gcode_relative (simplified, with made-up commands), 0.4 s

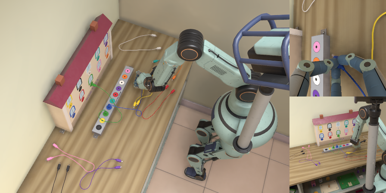R 523 -10 840, 53 -42 -73, -58 45 -68, 3, tips 0 -6 142, 11 2 145, -11 2 144. Base. Camera 181 937 2420, 15 -47 -87, -93 -37 4

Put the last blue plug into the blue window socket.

G91 G1 X1.7 Y17.7 Z23.1 A-0.2 B-0.4 C2.5 S22.5
M100 (thumb) 0.0 2.5 -2.0
M100 (index) -4.8 -1.5 -5.2
M100 (middle) 4.8 -1.5 -5.2
